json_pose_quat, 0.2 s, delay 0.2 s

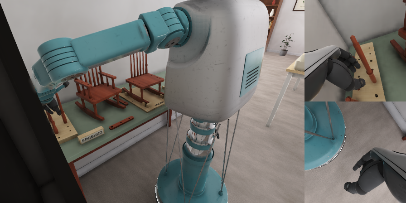R 36 -299 458, -66 -6 -75, 74 7 -67, 24, tips 15 19 124, 16 74 126, 6 43 74. L 504 531 826, 10 -27 -96, -94 -34 0, 29, tips 15 -25 124, 24 -69 125, 6 -69 125. Base. Camera -308 646 1260, 63 -60 -49, -69 -73 0
{"right": {"position": [0.036, -0.299, 0.458], "rotation": [0.241, -0.631, -0.689, 0.263], "gripper": 0.024, "thumb": [0.015, 0.019, 0.124], "index": [0.016, 0.074, 0.126], "middle": [0.006, 0.043, 0.074]}, "left": {"position": [0.504, 0.531, 0.826], "rotation": [0.085, 0.810, -0.568, 0.120], "gripper": 0.029, "thumb": [0.015, -0.025, 0.124], "index": [0.024, -0.069, 0.125], "middle": [0.006, -0.069, 0.125]}, "base": [0.000, 0.000, 0.000]}

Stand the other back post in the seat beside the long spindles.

{"right": {"gripper": 0.025, "thumb": [0.015, 0.019, 0.125], "middle": [0.006, 0.043, 0.075]}, "left": {"position": [0.502, 0.529, 0.812], "rotation": [0.085, 0.811, -0.567, 0.121]}}
